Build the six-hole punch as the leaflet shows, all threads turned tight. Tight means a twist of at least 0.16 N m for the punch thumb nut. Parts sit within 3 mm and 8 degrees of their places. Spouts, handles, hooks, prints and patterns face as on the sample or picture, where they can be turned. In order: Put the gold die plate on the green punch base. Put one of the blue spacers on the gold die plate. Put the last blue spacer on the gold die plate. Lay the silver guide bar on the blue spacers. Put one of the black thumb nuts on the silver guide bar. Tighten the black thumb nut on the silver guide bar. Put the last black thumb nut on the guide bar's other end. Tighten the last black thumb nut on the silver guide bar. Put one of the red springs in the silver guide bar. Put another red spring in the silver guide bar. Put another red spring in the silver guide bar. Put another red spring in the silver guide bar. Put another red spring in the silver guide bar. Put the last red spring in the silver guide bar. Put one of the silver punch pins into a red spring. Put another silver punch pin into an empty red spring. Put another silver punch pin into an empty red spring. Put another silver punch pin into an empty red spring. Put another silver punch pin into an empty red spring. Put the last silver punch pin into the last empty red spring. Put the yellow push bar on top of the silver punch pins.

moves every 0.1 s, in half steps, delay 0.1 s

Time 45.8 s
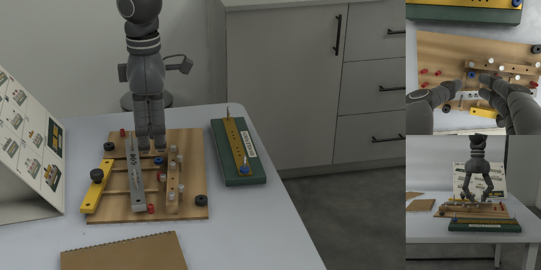C529 R470622472500600500510500400027t500469677i515518678m485520678e550506541

Rt500512500m500496500
Rt500502499i500497499
Rt500503498i500495498m500494498
Rt500501500i500499500m500499500
Rt500505499i500498499m500498499
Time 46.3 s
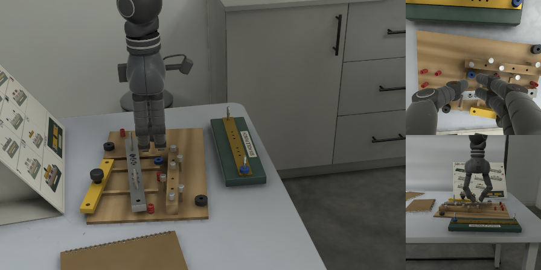C529 R470622472500600500510500400011t500479676i515513677m485514677e550506541

Rt500508499i500497499m500497499
Rt500508497i500495498m500495498
Rt500498501i500502501m500501501
Rt500498502i500504502m500503502
Ri500505502m500504502
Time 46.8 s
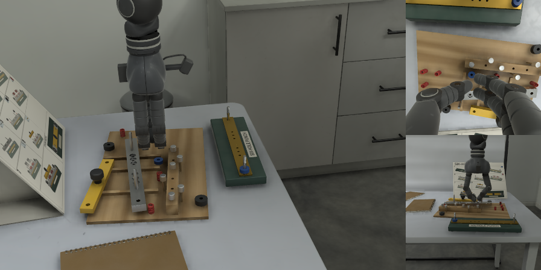C529 R470622472500600500510500400003t500485675i515511677m485511677e550506541

R501498497
hold
hold
R502498499
hold
hold
R501500497
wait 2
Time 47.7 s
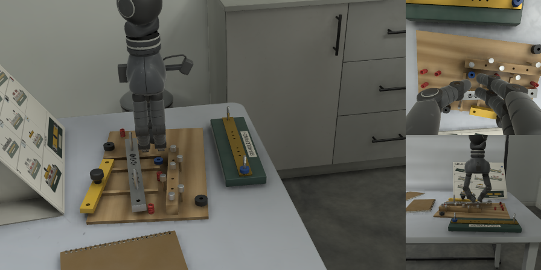C529 R470622472500600500509500400008t500484677i515515678m485514678e550506541

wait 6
R502500499
hold
hold
hold
R501498497
hold
hold
hold
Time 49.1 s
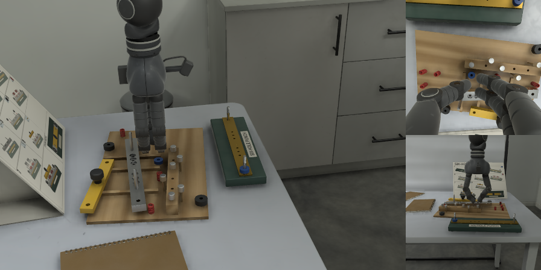C529 R470623472500600500510500400008t500484677i515515678m485514678e550506541

R501500497
R501504497
R502506499
R502508499
R501508497
R501508497e497504493
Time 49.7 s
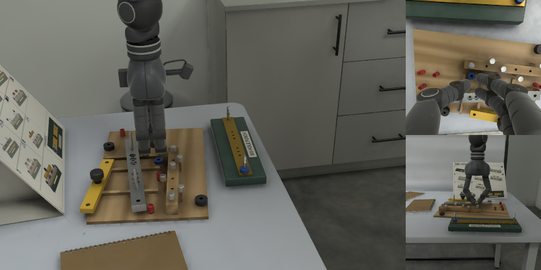C529 R470625472500600500509500400008t500484677i515515678m485514678e550507541

R501508497
R502508499
R502508499
R502508499
R502508499
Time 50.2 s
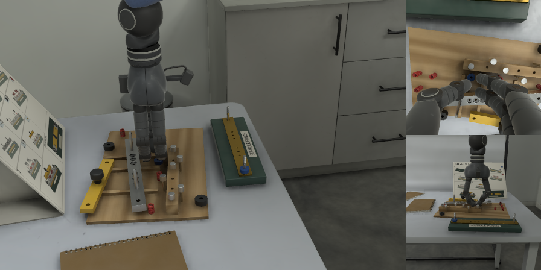C529 R470628472500600500510500400008t500484677i515515678m485514678e549508541

R502508499
R501506497
R501506497
R501504497
R501502497
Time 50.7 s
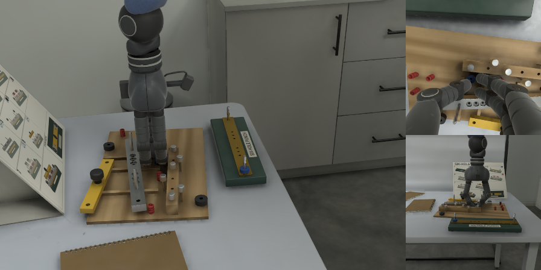C529 R470630472500600500510500400007t500484677i515515678m485514678e549510541

R502498499
Rm500501500
hold
Rt500499500
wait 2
Rt500501500i500497500m500498500
R499498498t500504500i500495500m500495500
Ri500495500
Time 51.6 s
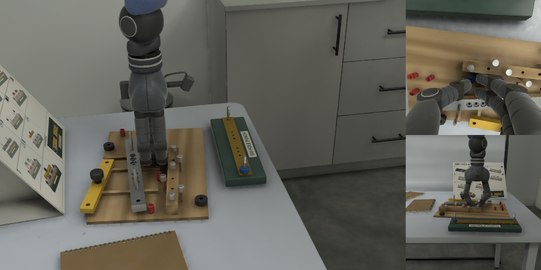C529 R470630472500600500510500400006t500485676i515514678m485514678e549510541

Rt500504500i500494500m500495500
Rt500504500m500496500
Rt500502499i500498499m500498499
Rt500505498i500496498m500496498
Rt500507497i500494497m500495498
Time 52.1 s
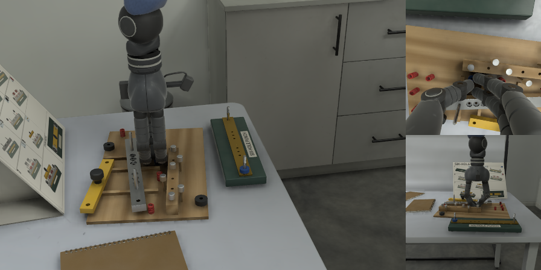C529 R470630472500600500510500400000t500490676i515508678m485507678e549510541

hold
hold
R502490499
R502478499
R502458499i500493497
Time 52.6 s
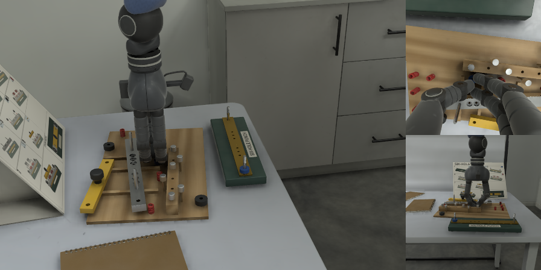C529 R470629472500600500510500400000t500491676i515509678m485505677e549510541

R504444498
R516440512e517448508
R532446532e527436525
R546466549e531456550
R555492559500500500500e533484569
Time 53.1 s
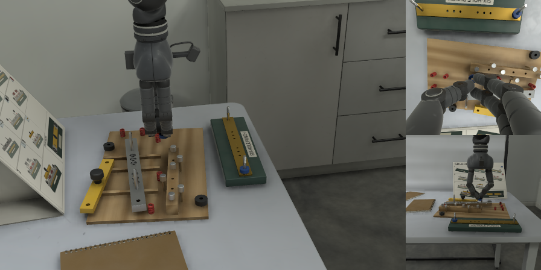C529 R475616477499600500509500400000t500491676i515509678m485505677e553498544

R557510564
R556516562
R545532548
R528548529
R514550511
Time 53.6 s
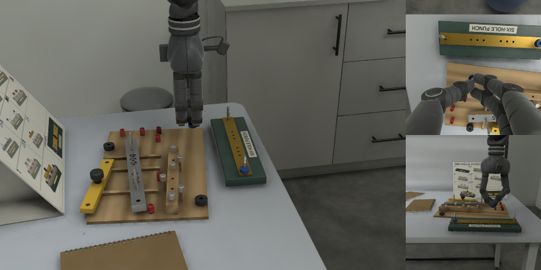C529 R488622492499600500509500400000t500491676i515509678m485505677e562497563

R505536502
R502524499
R502514499e495506494
R502506499e496504495
hold
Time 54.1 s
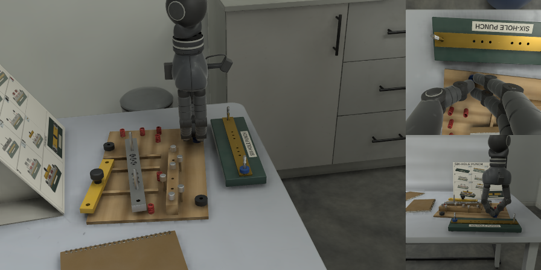C529 R489630493500600500509500400000t500491676i515509678m485505677e561502564

hold
hold
Ri500494497
Rt500500499i500499498m500503500
Rt500494500i500505499m500510501
Rt500490501i500509500m500512501
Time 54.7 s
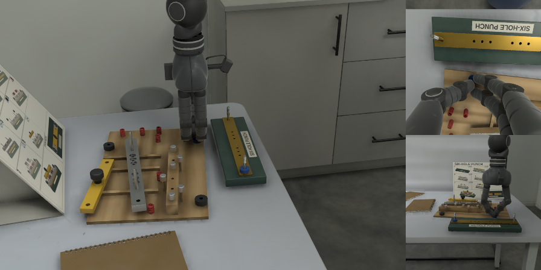C529 R489630493500600500509500400000t500490676i515509678m485506677e561502564

hold
hold
hold
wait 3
R501494497
R501486497
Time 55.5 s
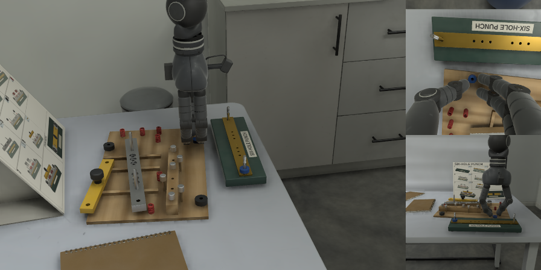C529 R489630493500600500509500400014t500481677i515518678m485517678e561502564

R502480499
R500480500
R499486498
R501492497
hold
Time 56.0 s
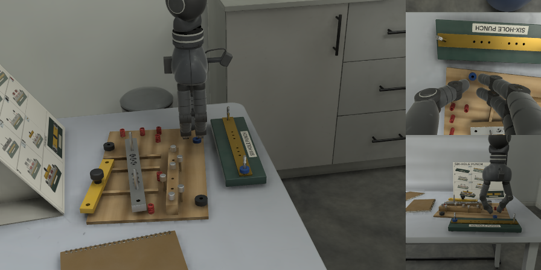C529 R489627493499600500509500400014t500481677i515518678m485517678e562501564

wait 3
Rt500498501i500502501m500502501
Rt500484505i500516505m500517505
Rt500461507i500540506m500537506
Rt500441502i500559502m500557503
Rt500446496i500552497m500558496
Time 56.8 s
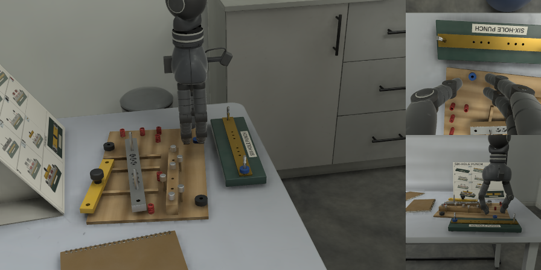C529 R489627493500600500509500400061t500457683i515542684m485540684e562500564

Ri500537494m500541494
Rt500480494i500520494m500521494
Ri500510497
Rt500494498
Rt500506500i500494500m500494500
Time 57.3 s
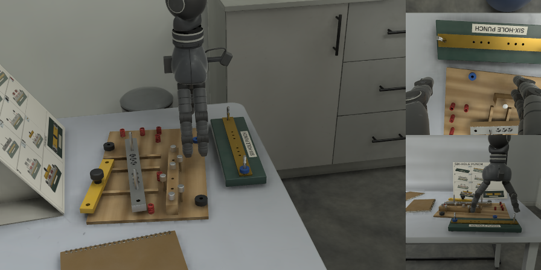C529 R489627493500600500509500400152t500408677i515590678m485590678e562500564

R502498499t500513500i500488500m500488500
R503498501m500488500
R502496504t500510499i500490499m500489499
Rt500507499i500490499m500489499
Rt500506500i500489500m500489500
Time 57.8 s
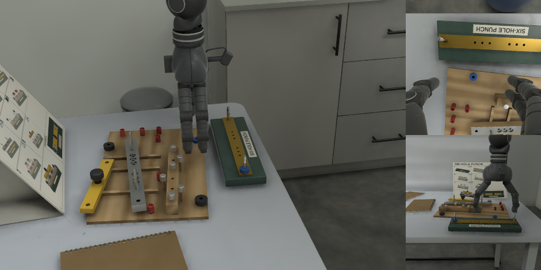C529 R489627493500600500509500400131t500422677i515576678m485575678e562500565

Rt500506500i500488500m500488500
Rt500507500i500488500m500487500
Rt500508500i500488500m500488500
Rt500508500i500488500m500488500
Rt500508500i500488500m500488499
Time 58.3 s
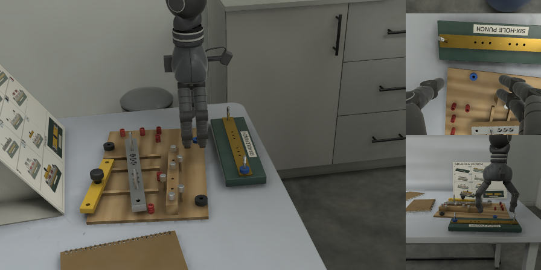C529 R489627493500600500509500400102t500433677i515558678m485557678e562500565

Rt500509500i500488497m500488495
Rt500509500i500488492m500488490
Rt500510500i500488487m500486484
Rt500509500i500488485m500488487
Rt500511495i500489489m500489492
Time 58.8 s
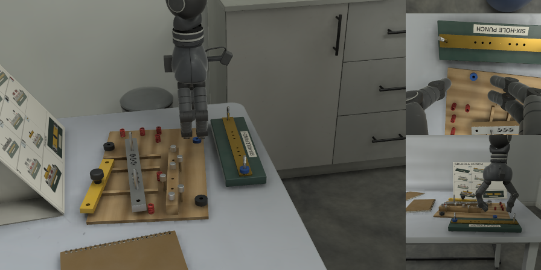C529 R489627493500600500509500400069t500446677i515539668m485536665e562500565

Rt500512489i500490494m500490497
Rt500512485i500491498m500489499
Rt500512487i500489500m500494500
Rt500510491i500495500m500495500
Rt500508496i500495500m500496500
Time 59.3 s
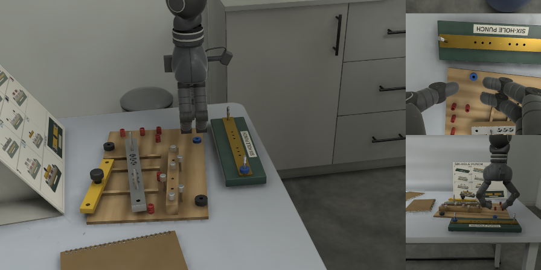C529 R489627493500600500509500400036t500465661i515523660m485523660e562500565

Rt500506499i500497500
Rt500505500m500498500
Rt500508500
Rt500506500
Rt500505500
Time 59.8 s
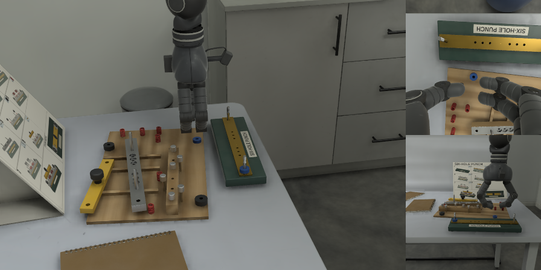C529 R489627493500600500509500400022t500475659i515520660m485519660e562500565

Rt500500499i500499500m500499500
Rt500501499i500497499m500497499
Ri500499500m500499500
R502506499t500502501i500501500m500501500
R502520499
R501528497
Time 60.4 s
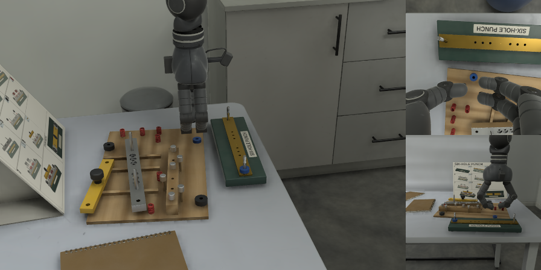C529 R489628494500600500509500400017t500479658i515519660m485518660e562501565

R501530497
R501526497
R504522498
R502512499
hold
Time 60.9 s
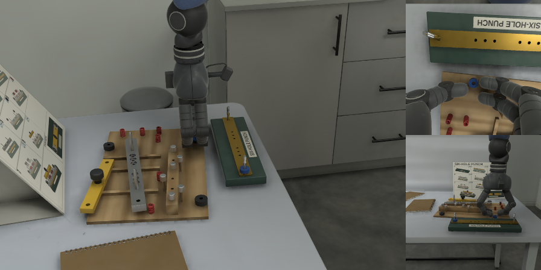C529 R490636493500600500509500400018t500479659i515520660m485520660e560506565

R501498497
hold
hold
Rt500505500i500495500m500495500
hold
Ri500495500m500495500
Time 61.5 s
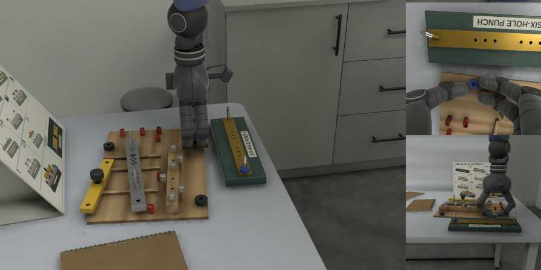C529 R489636493500600500509500400016t500480659i515519660m485519660e560507565

Rt500504500i500495500m500495500
Rt500499500i500499500m500495500
Ri500500499m500495500
Ri500500499m500495500
Rt500501499i500498499m500500499
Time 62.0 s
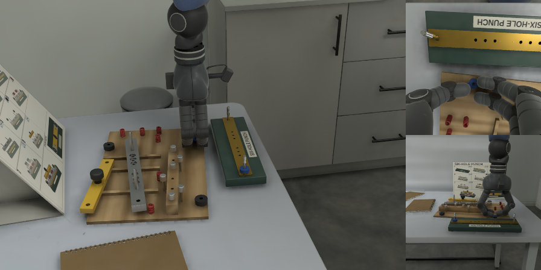C529 R489636493500600500509500400008t500483659i515515661m485511660e560507565

Rt500504498i500497499m500499499
Rt500504500i500497500m500498500
Rt500502499i500499499m500498500
Rt500503498i500497498m500497499
Rt500505496i500495497m500497498
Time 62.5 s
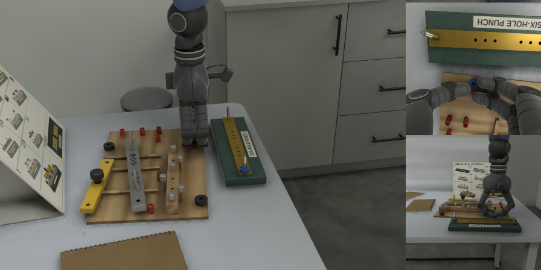C529 R489636493500600500509500400005t500484659i515516661m485508660e560506565

Rt500505497
R502492499i500493497m500497499e501494497
R502482499
R503466501
R507452506t500505498
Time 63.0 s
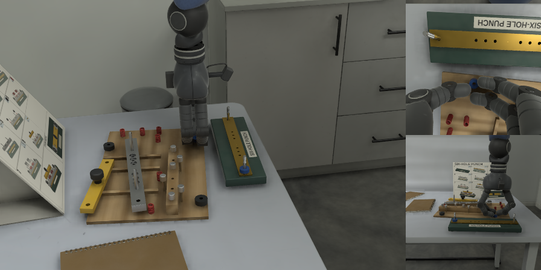C529 R489634494499600500509500400003t500484659i515516661m485504658e561505565

R518442516
R532434532
R542438545e544462548
R548448553e549466555
R548474549e543484551
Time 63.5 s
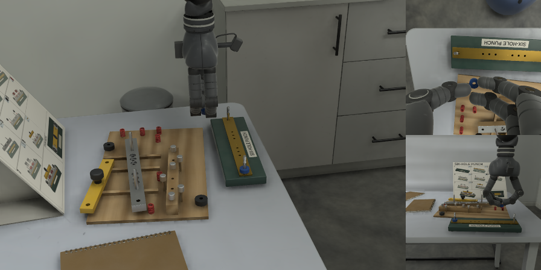C529 R496620500499600500509500400003t500485659i515516661m485504658e569496573

R540502539e530504542
R525520526e514514527
R511522510502502499500t500506497i500491496m500499500
R503516501
R502506499500500500500
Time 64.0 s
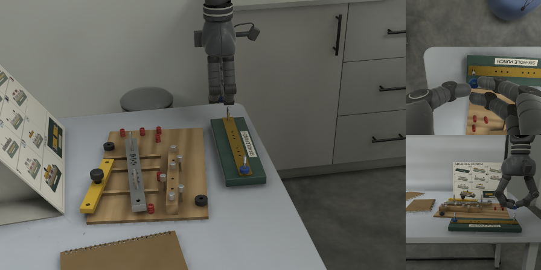C529 R504620509499600500509500400003t500485659i515516661m485504658e576495582

R502498499
hold
hold
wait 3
R504498498
R506500499
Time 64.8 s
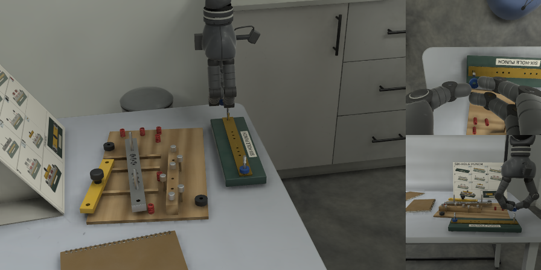C529 R504621509499600500509500400002t500485659i515516661m485503658e576496582

R509502500497500499500
R509502500
R509502500
R508500499
R508500499
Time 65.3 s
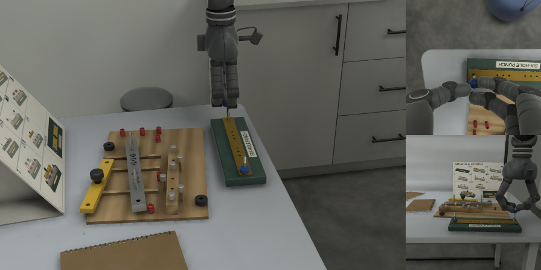C529 R506622510500600499509499400002t500485659i515516661m485503658e577497584

R504500498
R501502497
R501504497
R502506499
R502508499498500501500
